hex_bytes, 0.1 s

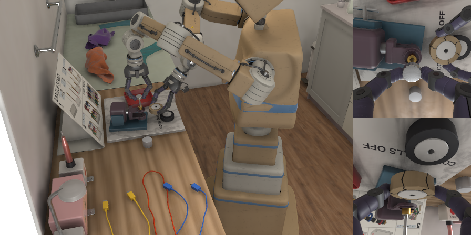R -114 839 1253, -60 75 -29, 44 0 -90, 52, tips 0 -34 145, 0 34 146. L -177 770 1229, 0 100 0, 98 0 20, 18, tips 0 17 145, 0 -17 146. Base. Camera 1711, -2 58 81, 100 4 0

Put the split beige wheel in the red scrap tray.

7EB7227FC781817764B378008008008008008008097FD808800800800FA0800800800800800800800800800
